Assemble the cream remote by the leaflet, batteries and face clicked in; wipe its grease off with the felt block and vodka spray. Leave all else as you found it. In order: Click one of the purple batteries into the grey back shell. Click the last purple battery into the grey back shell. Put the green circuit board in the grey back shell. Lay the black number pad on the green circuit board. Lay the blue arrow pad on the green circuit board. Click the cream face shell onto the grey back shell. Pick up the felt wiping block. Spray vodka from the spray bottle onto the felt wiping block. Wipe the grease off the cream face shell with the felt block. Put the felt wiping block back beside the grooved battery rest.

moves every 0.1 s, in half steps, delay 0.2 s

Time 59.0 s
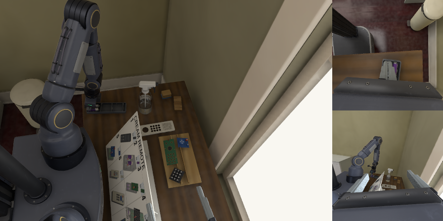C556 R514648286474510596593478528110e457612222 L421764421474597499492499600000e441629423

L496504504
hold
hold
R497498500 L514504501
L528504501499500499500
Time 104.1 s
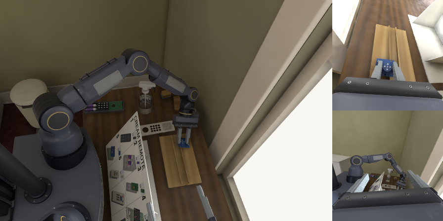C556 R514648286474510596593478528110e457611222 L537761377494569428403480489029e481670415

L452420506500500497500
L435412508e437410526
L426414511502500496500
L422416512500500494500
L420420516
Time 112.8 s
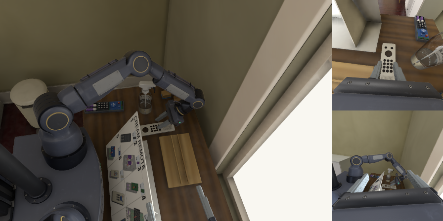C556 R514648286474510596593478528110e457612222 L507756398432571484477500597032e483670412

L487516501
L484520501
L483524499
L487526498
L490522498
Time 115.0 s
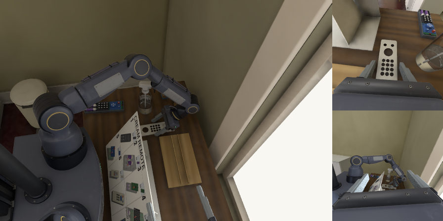C556 R514648286474510596593478528110e457612222 L503766398431571484477500597068e483675413

hold
hold
L499492501
L499478501
L497454500500498500500
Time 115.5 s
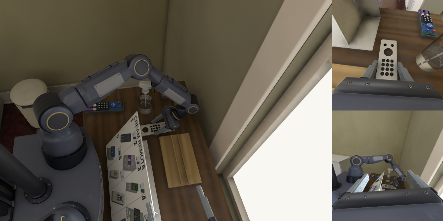C556 R514648286474510596593478528110e457612222 L503766398431571484477500597057e483674413

L497426500
L499404501500496500500e478438509
L497390503499496501500e471432510
L493388504499492501500e470434509
L491382505499490501500e464430506
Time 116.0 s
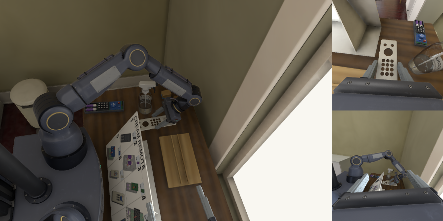C556 R514648286474510596593478528110e457612222 L503747398432571482475500597057e479661415

L488386508500486500500e462434505
L485384511500482500500e456434505
L482390513499478501500e453440505
L479388516499472501500e447442508
L475400517500466500500
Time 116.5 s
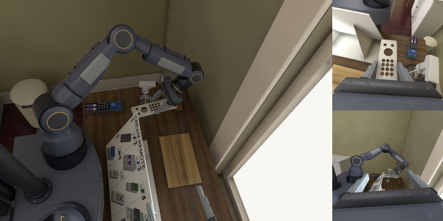C556 R514647286474510596593478528110e457612222 L500714401436571471460500591057e467642416

L472414520500462500500
L472432520499460501500
L474448519499460501500
L475462517501460501500
L474470516500460500500
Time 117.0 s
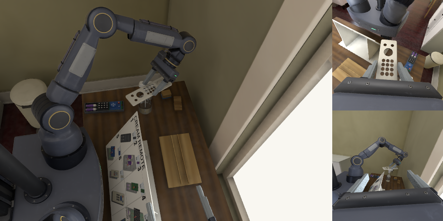C556 R514648286474510596593478528110e457611222 L494697406447571453434500575057e452630418

L472480514500462500500
L472486514500462500500
L475492515500460500500
L474498513500460500500
L474504513500460500500
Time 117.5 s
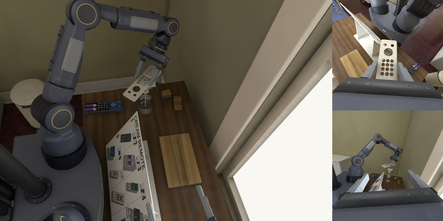C556 R514648286474510596593478528110e457611222 L488692410467571438412500547057e440623418

L474506510500462500500
L474510510500460500500
L474512510500460500500
L474516510500460500500
L473520509500460500500
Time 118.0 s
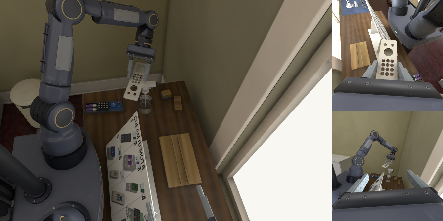C556 R514648286474510596593478528110e457611222 L482694413491571430401500513057e429618415

L474522507500462500500
L474524507500462500500
L473526506501462499500
L471530504501462499500
L471532504500462500500
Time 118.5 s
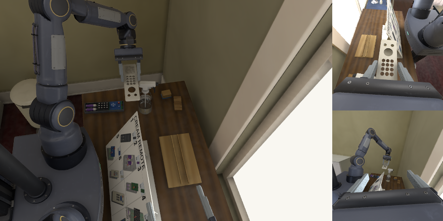C556 R514648286474510596593478528110e457612222 L475701415518571432403500475057e421613411

L471534504500460500500
L473534503500460500500
L472536502500460500500
L470538500500462500500
L469542501500462500500
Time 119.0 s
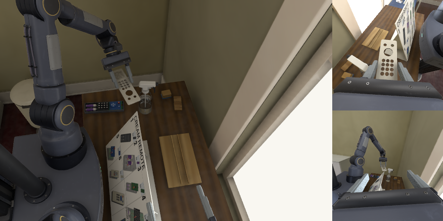C556 R514648286474510596593478528110e457612222 L468711416541570442418500442057e416611407

L469542501501460501500
L469544499501460501500
L468546497500460500500
L468548497500462500500e484512515
L468550497500462500500
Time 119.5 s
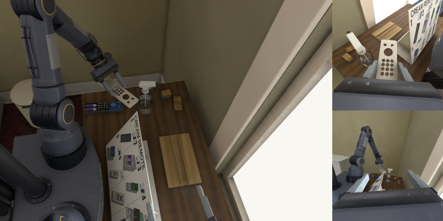C556 R514648286474510596593478528110e457612222 L461721416557571458441500419057e413611407

L466550496500462500500
L466552493500462500500
L466554493500460500500
L465556491501460501500
L464558493501460501500
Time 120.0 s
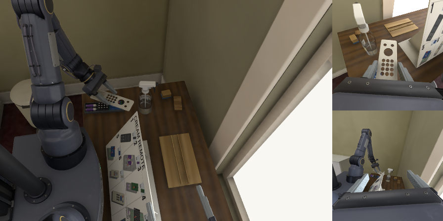C556 R514648286474510596593478528110e457612222 L452737415569570483476500403057e408617415

L464560490500462500500
L464564490500462500500
L468560489500466500500
L473550492501474501500
L485532495501486501500
